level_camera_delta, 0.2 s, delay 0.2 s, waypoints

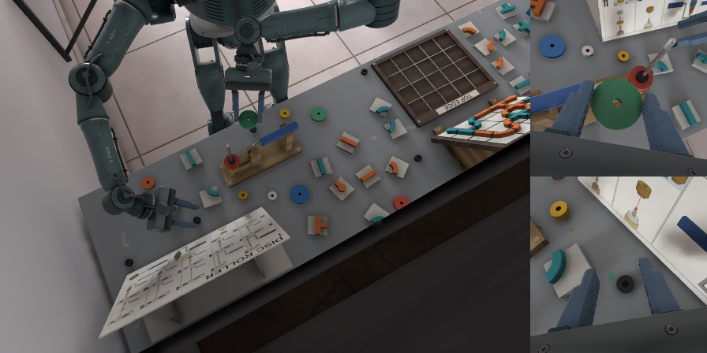R -224 930 218, 70 71 -2, -4 1 -100, 42. L -63 783 447, -4 71 -70, -100 -1 5, 51. Base. Camera 981, -2 94 34, 100 2 0

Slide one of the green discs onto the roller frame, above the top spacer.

R500499500500500500500 L463484478500482500490 B500500500
